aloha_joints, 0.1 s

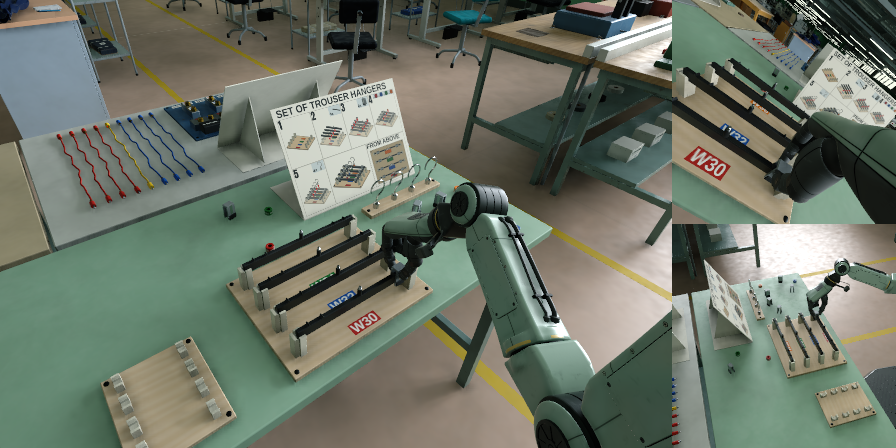R joints -8 0 107 17 -74 -26, 541 138 92, -1 1 -100, 82 57 0, 4, tips 19 40 148, 21 73 150, 8 53 76, -14 51 68. Torso joints 769. Base. Camera -66 297 709, 77 -3 -63, -2 -100 2
[-0.134, 0.002, 1.869, 0.294, -1.296, -0.461, 0.03, 0.019, 0.040, 0.148, 0.021, 0.073, 0.150, 0.008, 0.053, 0.076, -0.014, 0.051, 0.068, 0.769, 0.000, 0.000, 0.000]

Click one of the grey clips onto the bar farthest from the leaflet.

[-0.135, -0.005, 1.851, 0.294, -1.269, -0.469, 0.00, 0.021, 0.054, 0.144, 0.023, 0.060, 0.146, 0.008, 0.053, 0.076, -0.014, 0.051, 0.068, 0.769, 0.000, 0.000, 0.000]
